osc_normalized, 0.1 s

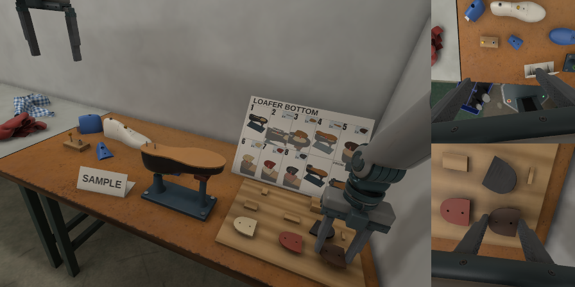R 304 -676 44, 0 -1 -100, -21 -98 0, 59. L 548 178 376, 0 0 -100, 0 -100 0, 128. Base. Camera -114 -413 521, 87 10 -48, 16 -98 9

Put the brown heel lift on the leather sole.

[0.030, 0.101, 0.081, 0.000, 0.000, 0.000, 0.16, 0.000, 0.000, 0.000, 0.000, 0.000, 0.000, -1.00, 0.000, 0.000, 0.000]
